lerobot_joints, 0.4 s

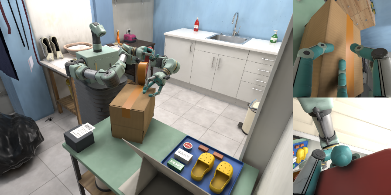R joints 92 -8 -66 117 55 -126 128, 479 188 1162, 90 44 -3, 13 -20 97, 31, tips 0 2 136, -20 -14 89, 38 -23 77. L joints 90 23 -72 65 -70 76 -75, 609 -34 1026, -1 -90 -44, -1 -44 90, 39, tips 0 28 147, 24 -14 146, -24 -14 147. Torso joints 219. Base. Camera 1308 -697 1544, -63 59 -50, 68 73 1
{"right_j1.pos": 91.8, "right_j2.pos": -7.8, "right_j3.pos": -65.7, "right_j4.pos": 116.9, "right_j5.pos": 55.3, "right_j6.pos": -126.3, "right_j7.pos": 127.9, "right_grip.pos": 22, "right_thumb_x.pos": 0.0, "right_thumb_y.pos": 2.3, "right_thumb_z.pos": 136.0, "right_index_x.pos": -20.2, "right_index_y.pos": -13.5, "right_index_z.pos": 89.4, "right_middle_x.pos": 37.9, "right_middle_y.pos": -22.6, "right_middle_z.pos": 76.9, "left_j1.pos": 90.4, "left_j2.pos": 22.5, "left_j3.pos": -71.6, "left_j4.pos": 65.0, "left_j5.pos": -70.1, "left_j6.pos": 75.8, "left_j7.pos": -75.5, "left_grip.pos": 28, "left_thumb_x.pos": 0.0, "left_thumb_y.pos": 27.9, "left_thumb_z.pos": 146.6, "left_index_x.pos": 24.0, "left_index_y.pos": -14.2, "left_index_z.pos": 146.2, "left_middle_x.pos": -23.6, "left_middle_y.pos": -13.5, "left_middle_z.pos": 146.5, "t1.pos": 218.6, "forward.pos": 0.0, "left.pos": 0.0, "turn_left.pos": 0.0}

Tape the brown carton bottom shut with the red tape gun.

{"right_j1.pos": 91.3, "right_j2.pos": -7.2, "right_j3.pos": -68.3, "right_j4.pos": 117.9, "right_j5.pos": 54.2, "right_j6.pos": -125.3, "right_j7.pos": 125.2, "right_grip.pos": 11, "right_thumb_x.pos": 0.0, "right_thumb_y.pos": 7.3, "right_thumb_z.pos": 133.5, "right_index_x.pos": 9.4, "right_index_y.pos": 18.7, "right_index_z.pos": 22.9, "right_middle_x.pos": -20.4, "right_middle_y.pos": 5.6, "right_middle_z.pos": 19.4, "left_j1.pos": 89.7, "left_j2.pos": 22.6, "left_j3.pos": -72.1, "left_j4.pos": 65.1, "left_j5.pos": -70.6, "left_j6.pos": 75.7, "left_j7.pos": -75.5, "left_grip.pos": 42, "left_thumb_x.pos": 0.0, "left_thumb_y.pos": 28.1, "left_thumb_z.pos": 146.7, "left_index_x.pos": 26.0, "left_index_y.pos": -29.2, "left_index_z.pos": 148.2, "left_middle_x.pos": -33.4, "left_middle_y.pos": -32.6, "left_middle_z.pos": 148.5, "t1.pos": 218.3, "forward.pos": 0.0, "left.pos": 0.2, "turn_left.pos": 0.0}
